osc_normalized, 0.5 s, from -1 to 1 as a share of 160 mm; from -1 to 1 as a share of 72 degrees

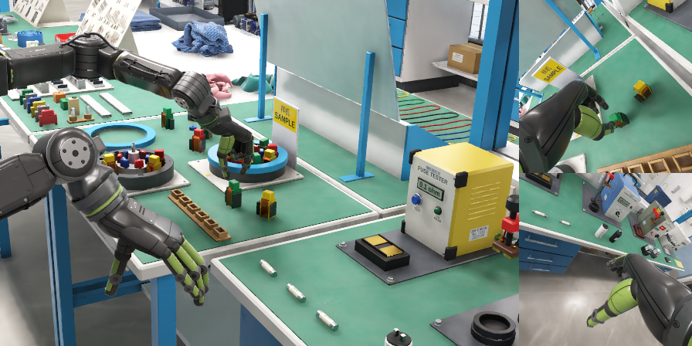R 381 -401 192, 1 1 -100, 99 -16 0, 96, tips 15 -12 123, 21 106 124, 4 106 125, -13 107 122, -28 104 102. L 597 255 86, 0 0 -100, -91 -41 0, 14, tips 15 -26 125, 15 -68 125, 7 -44 74, -10 -40 66, -21 -39 59. Base. Camera 335 -1310 733, 18 91 -38, 98 -19 3

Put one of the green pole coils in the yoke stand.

[-0.001, 0.002, 0.001, 0.000, 0.000, 0.000, -1.00, 0.000, 0.000, 0.000, 0.000, 0.000, 0.000, 0.000, 0.000, 0.000, 0.000, 0.000, 0.000, 0.000, 0.000, 0.000, -0.005, 0.012, -0.089, 0.007, -0.002, -0.007, 0.64, 0.001, 0.013, 0.000, 0.001, -0.014, 0.000, 0.000, 0.000, 0.000, 0.000, 0.000, 0.000, 0.000, 0.000, 0.000, 0.000, 0.000, 0.000]
